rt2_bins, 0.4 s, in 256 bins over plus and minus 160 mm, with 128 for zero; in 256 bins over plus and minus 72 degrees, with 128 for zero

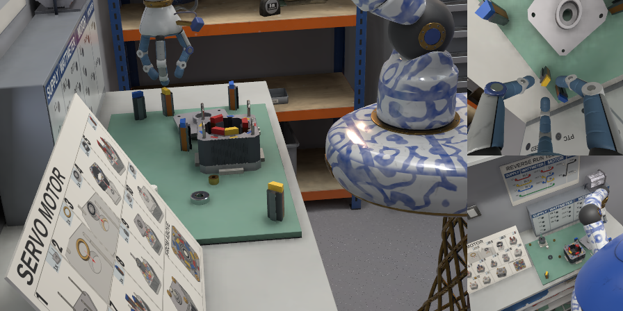R 521 -241 104, 0 1 -100, 89 45 0, 40, tips 0 -28 146, 24 14 146, -24 14 147. Base. Camera 451 1180 583, -4 -90 -43, -100 7 -5

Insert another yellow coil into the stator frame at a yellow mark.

0 128 126 119 128 128 128 182 128 128 128 128 128 128 128 128 128 128 128 128
